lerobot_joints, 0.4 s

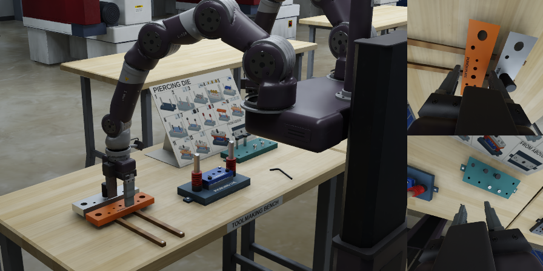R joints 8 36 30 91 0 24 -41, 451 -245 186, 0 0 -100, 54 -84 0, 42. L joints 21 54 45 57 0 23 68, 453 343 55, 0 0 -100, 100 0 0, 67. Torso joints 918. Base. Camera -702 1198 736, 66 -68 -33, -72 -69 0
{"right_j1.pos": 8.2, "right_j2.pos": 35.9, "right_j3.pos": 29.7, "right_j4.pos": 90.7, "right_j5.pos": -0.1, "right_j6.pos": 23.7, "right_j7.pos": -40.5, "right_grip.pos": 45, "left_j1.pos": 21.4, "left_j2.pos": 54.2, "left_j3.pos": 45.1, "left_j4.pos": 57.1, "left_j5.pos": 0.0, "left_j6.pos": 23.2, "left_j7.pos": 68.4, "left_grip.pos": 71, "t1.pos": 917.9, "forward.pos": 0.0, "left.pos": 0.0, "turn_left.pos": 0.0}

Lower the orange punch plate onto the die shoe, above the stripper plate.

{"right_j1.pos": 8.2, "right_j2.pos": 35.9, "right_j3.pos": 29.7, "right_j4.pos": 90.7, "right_j5.pos": -0.1, "right_j6.pos": 23.7, "right_j7.pos": -40.5, "right_grip.pos": 45, "left_j1.pos": 21.7, "left_j2.pos": 57.8, "left_j3.pos": 44.4, "left_j4.pos": 54.9, "left_j5.pos": 0.0, "left_j6.pos": 22.6, "left_j7.pos": 68.3, "left_grip.pos": 71, "t1.pos": 917.9, "forward.pos": 0.0, "left.pos": 0.0, "turn_left.pos": 0.0}
